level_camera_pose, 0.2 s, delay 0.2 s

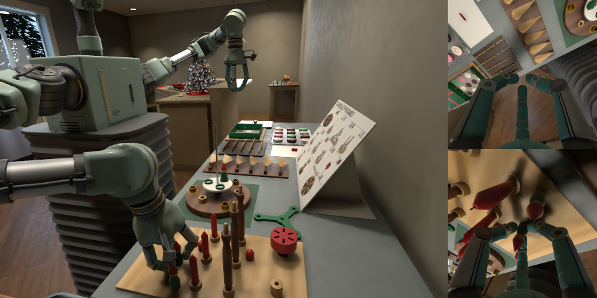R -115 369 388, 17 96 23, -98 15 10, 19, tips 0 -18 146, 15 9 147, -14 8 147. L 47 78 972, 0 100 0, -25 0 -97, 14, tips 0 15 147, 13 -8 147, -13 -8 147. Base. Camera 401, -1 33 94, 100 4 0
R471592347517596523402515510019t500500500i500500500m500500500 L512520493500600500475500403014t500500500i500500500m500500500 B500500500

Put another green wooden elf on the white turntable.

R471592347517596523402515510001t500506498i491495496m509495495
